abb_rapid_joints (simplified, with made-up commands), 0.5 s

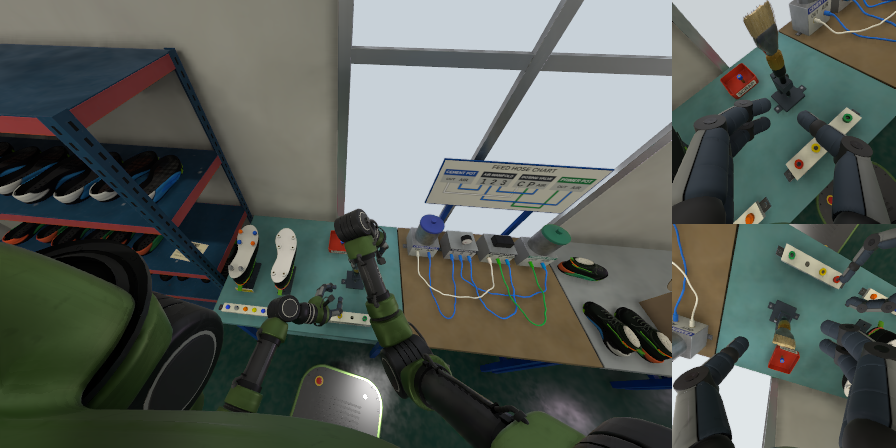R joints -38 19 100 -44 -112 -110, 498 20 336, 0 0 -100, -62 79 0, 79, tips 0 -49 145, 12 47 146, -12 48 146. L joints 0 -31 117 49 -72 19, 393 104 211, 77 -27 -57, -52 -80 -32, 29, tips 0 24 146, 12 -22 146, -12 -22 146. Torso joints 824. Base. Camera 104 22 1023, 59 17 -79, 27 -96 0
T_ROB_R: MoveAbsJ [-38.4,19.2,100.3,-43.9,-112.2,-109.9], v10, fine, tool0;
T_ROB_R: g_MoveTo 79.2;
T_ROB_R: Set_thumb [0.0,-48.8,145.4];
T_ROB_R: Set_index [11.5,47.5,146.2];
T_ROB_R: Set_middle [-11.5,47.6,146.4];
T_ROB_L: MoveAbsJ [-0.1,-31.4,116.9,49.3,-71.9,18.9], v10, fine, tool0;
T_ROB_L: g_MoveTo 28.9;
T_ROB_L: Set_thumb [0.0,23.6,145.5];
T_ROB_L: Set_index [11.5,-22.5,146.4];
T_ROB_L: Set_middle [-11.5,-22.2,146.2];
Set_torso [823.9];
Set_base [0.0,0.0,0.0];

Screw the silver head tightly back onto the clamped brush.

Stop;
